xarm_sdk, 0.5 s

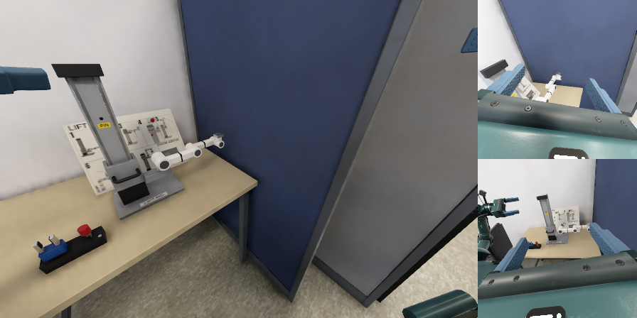R 214 -246 487, 77 63 -7, 63 -77 5, 110. L 383 197 479, 78 -62 -7, -59 -70 -40, 110. Base. Head -12 31. Camera 117 -19 468, 84 -19 -51, -22 -98 0
right.set_servo_cartesian([213.7, -245.8, 486.7, 142.9, -85.0, 76.3])
right.set_gripper_position(850)
left.set_servo_cartesian([383.5, 197.0, 478.9, -100.0, -66.3, -119.1])
left.set_gripper_position(850)
base.move(0.0, 0.0, 0.0)
head.move(-12.5, 30.8)

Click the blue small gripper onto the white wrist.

right.set_servo_cartesian([214.3, -245.8, 486.5, 143.4, -85.0, 75.8])
left.set_servo_cartesian([383.9, 197.0, 478.7, -100.0, -66.3, -119.1])
base.move(50.6, 66.9, -6.6)
